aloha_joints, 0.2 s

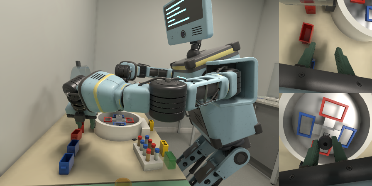R joints 118 9 -91 86 -90 90 -143, 496 19 133, 0 -1 -100, -64 77 -1, 28. L joints 105 41 -81 71 108 -74 -63, 614 221 98, 0 -50 -86, -100 -3 2, 45. Torso joints 395. Base. Camera 415 819 366, -3 -99 -17, -99 1 10
[1.839, 0.718, -1.406, 1.235, 1.886, -1.295, -1.107, 0.41, 2.052, 0.151, -1.583, 1.502, -1.575, 1.565, -2.490, 0.26, 0.395, 0.000, 0.000, 0.000]

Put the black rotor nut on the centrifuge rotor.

[1.827, 0.583, -1.380, 0.956, 1.935, -1.320, -1.279, 0.41, 2.051, 0.153, -1.583, 1.504, -1.576, 1.564, -2.488, 0.17, 0.395, 0.000, 0.000, 0.000]
